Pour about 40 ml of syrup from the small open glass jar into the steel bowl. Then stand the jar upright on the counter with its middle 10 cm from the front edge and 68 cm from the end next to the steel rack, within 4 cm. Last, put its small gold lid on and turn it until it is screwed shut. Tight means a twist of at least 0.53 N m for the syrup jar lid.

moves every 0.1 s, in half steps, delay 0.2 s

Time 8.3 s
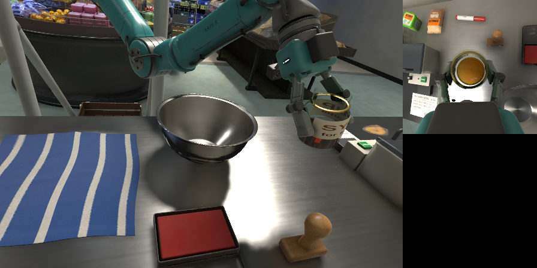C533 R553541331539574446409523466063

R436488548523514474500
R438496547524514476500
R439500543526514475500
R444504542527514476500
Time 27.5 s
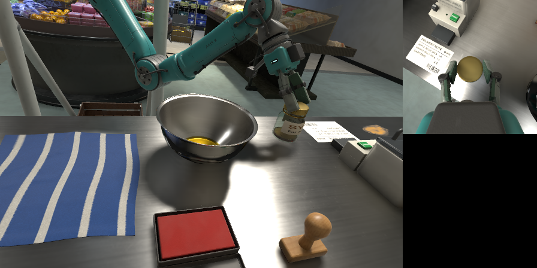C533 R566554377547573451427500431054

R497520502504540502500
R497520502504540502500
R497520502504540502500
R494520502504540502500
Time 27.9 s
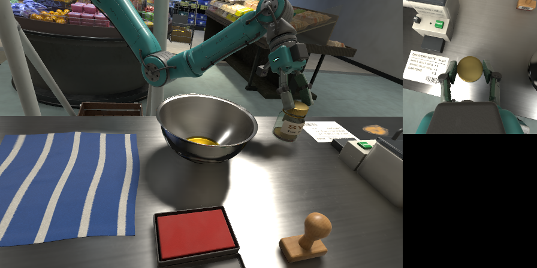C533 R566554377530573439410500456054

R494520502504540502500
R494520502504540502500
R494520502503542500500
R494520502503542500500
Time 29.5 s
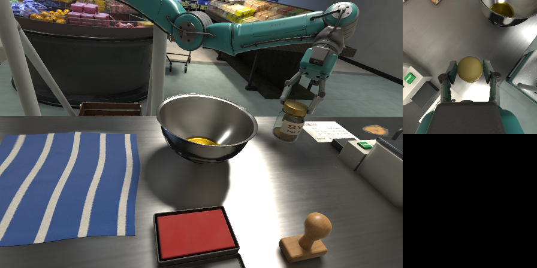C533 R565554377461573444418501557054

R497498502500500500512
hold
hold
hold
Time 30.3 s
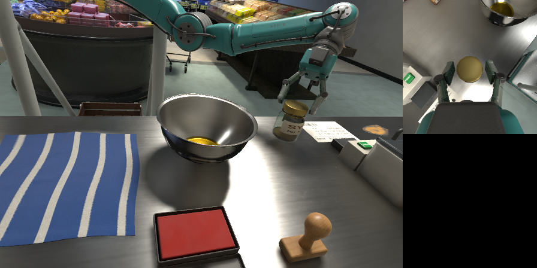C533 R565554377461573444418501557066

R498472501500466500500
R498472501498452501500
R498478501498442501476
R497488500498436501500
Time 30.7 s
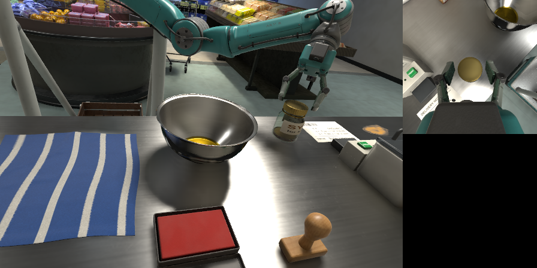C533 R565552377469574440411500546066

R497494500497430500500
R497498502497424500500
R497498502499420498500
R497496500499418498500
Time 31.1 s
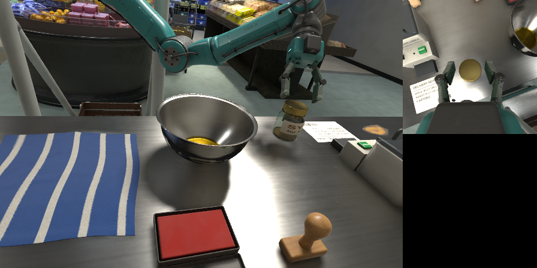C533 R565549377500573432400500500057

R497496500497416500500
R496498501497414500500
R496498501500414500500
R497496500502416499500
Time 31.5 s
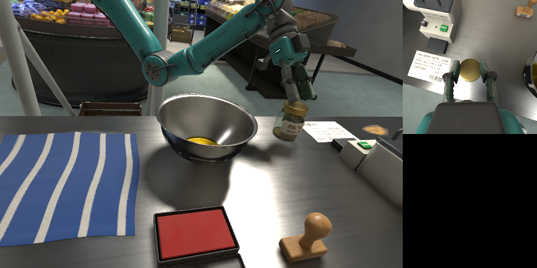C533 R565549377540572443418500442042

R498498501502418499500
R497498500500422497500
R497498500502426499500
R497496500502432499500
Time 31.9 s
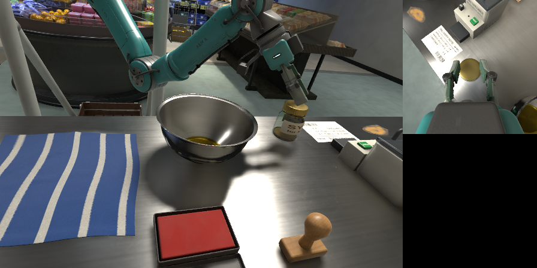C533 R565549377566572477468500405042

R497496500502438499500
R499500498502448499500
R499504498500458500500
R498508501500476500500
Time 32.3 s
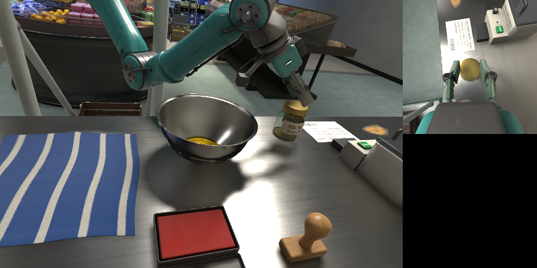C533 R565549377569571513518500402042

R497508502500492500500
R497512502
R498514501
R497514500501500502500
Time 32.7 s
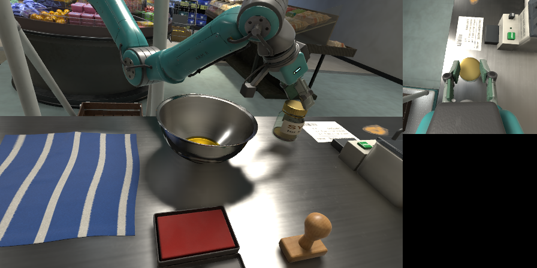C533 R565551377566571527538500407042

hold
R498514501500500503497
R498514501500502503508
hold
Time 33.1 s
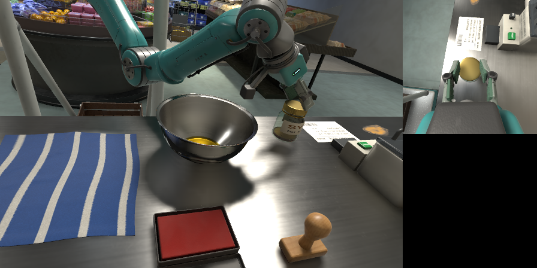C533 R565551377566570527538500408043

hold
R498514501500500503490
hold
hold
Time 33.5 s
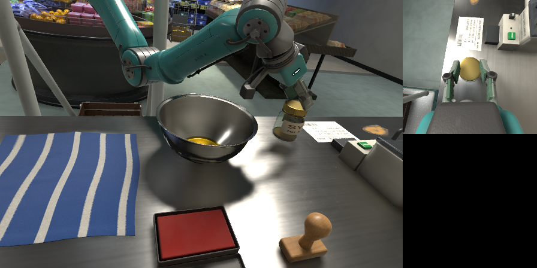C533 R565551377566570527538500407042

R498518501500506503500
R500522503500516503500
R500526503498526504510
R501530504500534503506
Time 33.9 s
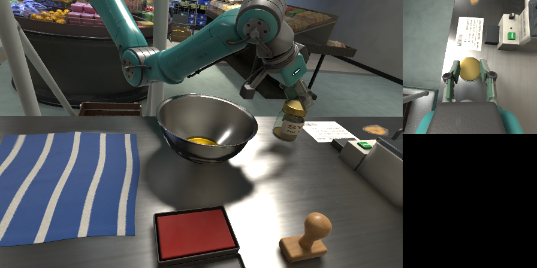C533 R565551377567570527537500407041

R501530504501540504500
R501530504501542504500
R497526502501540504500
R498526501502540506500
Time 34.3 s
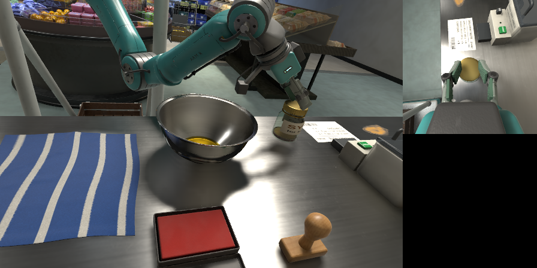C533 R565552377571569510515499401049

R501532502504542505496
R502532503502542503500
R502532503504540505500
R502532503504540505500
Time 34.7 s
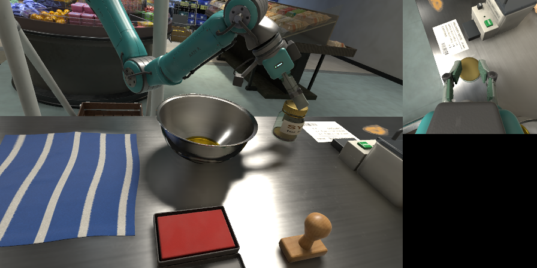C533 R565551377571569489485500401041

R503532500504542505500
R503532500504542505500
R503532500504540505500
R503532500504540505500
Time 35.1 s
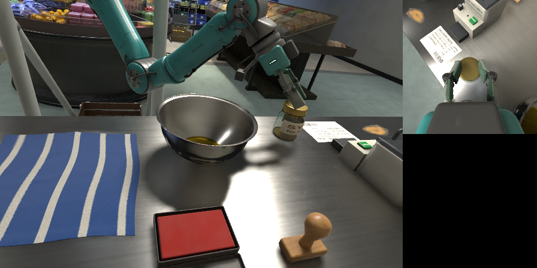C533 R565551377565569468456500410041

R503532500502540503500
R503532500504540502500
R503532500504542502500
R504532499505542503500
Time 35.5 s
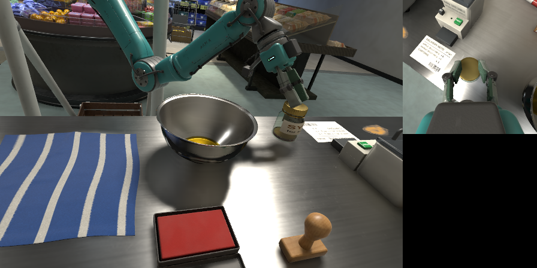C533 R565551377553569451432500426041

R504532499505540503500
R503532498504540502500
R502532499503540500500
R502532499504540502500
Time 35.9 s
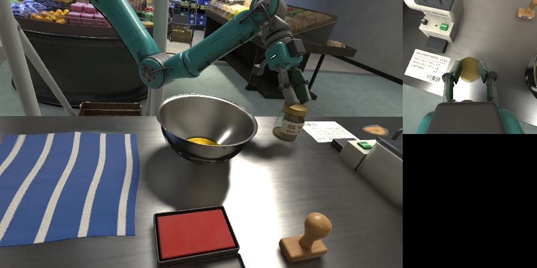C533 R565552377536570438414500450041

R502530499504540502500
R500530497504540499500
R500530497504538499500
R500532497504532499500
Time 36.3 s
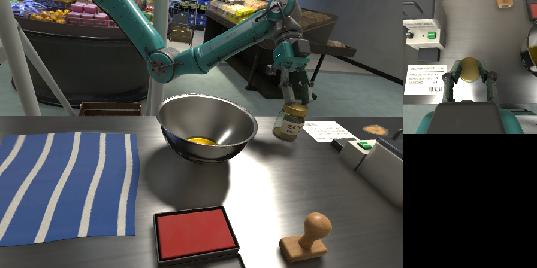C533 R565552377516570430403500477041

R500530497503520500500
hold
R498530497503502498500
hold
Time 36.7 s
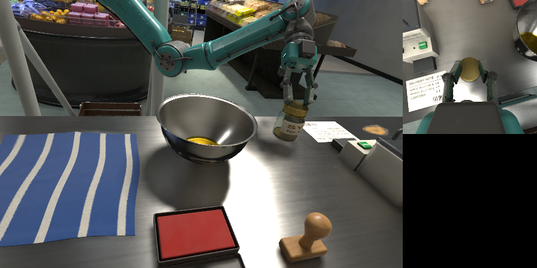C533 R565552377500570428400500499041

hold
R498492501500500500500
R498488501500496500505
R498486501500484497500
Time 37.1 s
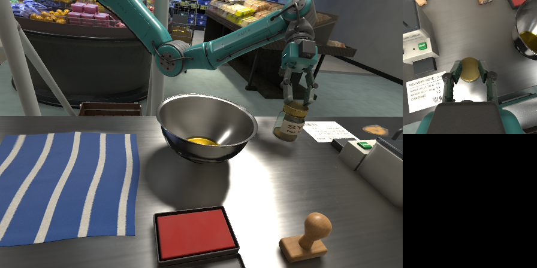C533 R565552377500570428400500500041

R498488501500470497500
R498490501499456498500
R497494502499446498500
R496496501499440498494
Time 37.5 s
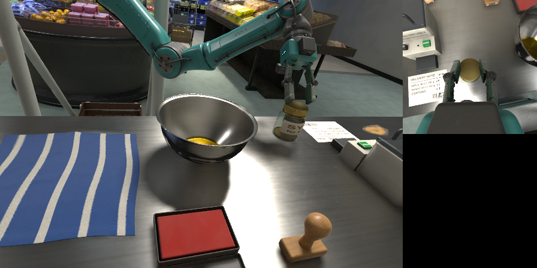C533 R565550377509570429401500488042

R497496500499434498500
R497496500499428498500
R496496501499424498500
R496496501499422498500
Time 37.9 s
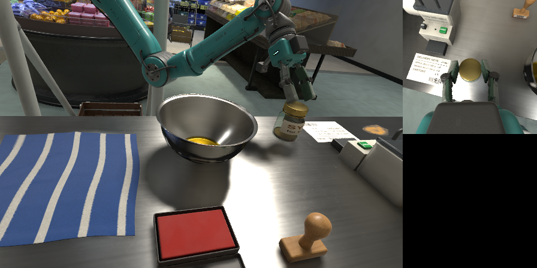C533 R565550377539569439416500446048

R497496500500422497500
R496498498502422499500
R496498498502424499500
R497496500502426499500
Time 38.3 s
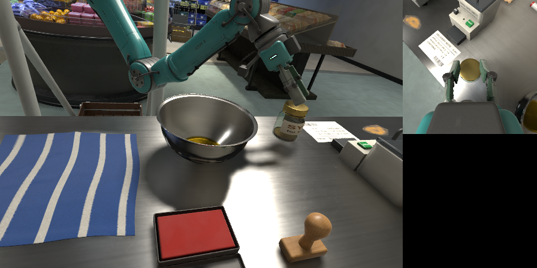C533 R565549377566568469458500409042

R499496498502430499500
R499496498502436499500
R497498500502442499500
R498500501502450499500
